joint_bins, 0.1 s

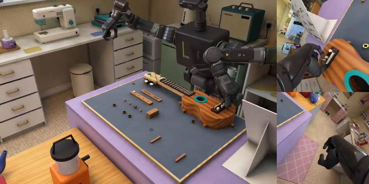R joints 121 82 -73 114 -91 92 -148, 424 -386 180, 0 0 -100, 100 0 0, 10, tips 18 29 107, 18 65 107, 6 44 74, -10 40 66, -22 39 59. L joints 152 67 -130 120 79 -114 105, 384 420 88, -21 8 -97, -35 -94 0, 0, tips 17 -35 106, 22 -55 109, 7 -45 63, -10 -43 56, -22 -41 51. Torso joints 166. Base. Camera 1245 870 686, -55 -66 -51, -77 64 -1

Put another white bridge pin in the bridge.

128 128 128 128 128 128 128 28 128 128 128 128 128 128 128 128 128 128 128 128 128 128 128 128 128 128 128 128 128 128 0 128 131 129 127 125 129 128 128 128 128 128 128 128 128 128 128 128 128 128
